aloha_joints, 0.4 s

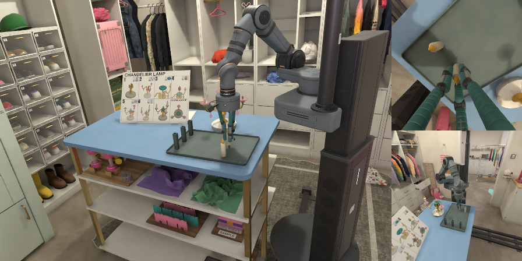R joints 16 -96 38 110 -10 36 132, 276 317 54, 1 2 -100, 87 49 2, 18. Torso joints 796. Base. Camera -483 1107 599, 71 -57 -41, -65 -75 -9
[0.271, -1.668, 0.663, 1.917, -0.172, 0.629, 2.304, 0.14, 0.796, 0.000, 0.000, 0.000]

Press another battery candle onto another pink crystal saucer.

[0.570, -1.853, 0.338, 2.221, -0.105, 0.345, 2.271, 0.00, 0.796, 0.000, 0.000, 0.000]
